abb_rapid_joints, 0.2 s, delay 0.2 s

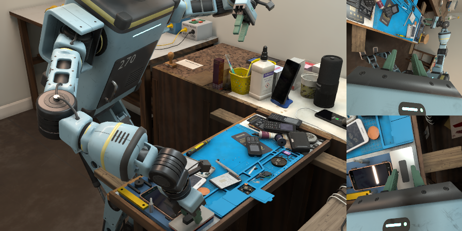R joints 94 59 -78 70 -75 70 -72, 568 -413 803, 9 40 -91, 97 -25 -1, 35. L joints 93 72 -42 122 122 -75 -135, 412 225 1089, 9 -72 -69, -14 -70 70, 41. Torso joints 401. Base. Camera 945 -1145 1535, -45 76 -47, 86 51 0
T_ROB_R: MoveAbsJ [94.1,59.0,-78.4,69.9,-74.7,69.5,-71.5], vmax, fine, tool0;
T_ROB_R: g_MoveTo 35.0;
T_ROB_L: MoveAbsJ [92.7,71.7,-42.1,121.7,121.7,-75.4,-135.0], vmax, fine, tool0;
T_ROB_L: g_MoveTo 40.5;
Set_torso [400.7];
Set_base [0.0,0.0,0.0];

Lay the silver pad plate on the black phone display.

T_ROB_R: g_MoveTo 27.0;
